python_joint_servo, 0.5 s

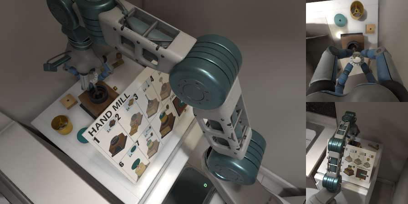R joints 23 -27 28 67 1 76 57, 692 -37 204, 15 1 -99, 59 -81 8, 40, tips 0 -30 157, 28 0 157, 0 29 157, -30 0 157. Torso joints 576. Base. Camera 335 161 696, 25 -42 -87, -82 -57 5
arm.servo_j([0.406, -0.469, 0.484, 1.176, 0.012, 1.333, 0.987])
arm.gripper.move(0.040)
arm.move_thumb(0.000, -0.030, 0.157)
arm.move_index(0.028, 0.000, 0.157)
arm.move_middle(0.000, 0.029, 0.157)
arm.move_ring(-0.030, 0.000, 0.157)
torso.move(0.576)
base.move(0.000, 0.000, 0.000)

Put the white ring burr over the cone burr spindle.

arm.servo_j([0.392, -0.430, 0.563, 1.123, -0.079, 1.374, 1.045])
arm.gripper.move(0.025)
arm.move_thumb(0.000, -0.026, 0.156)
arm.move_index(0.022, 0.000, 0.155)
arm.move_middle(0.000, 0.022, 0.155)
arm.move_ring(-0.023, 0.000, 0.154)
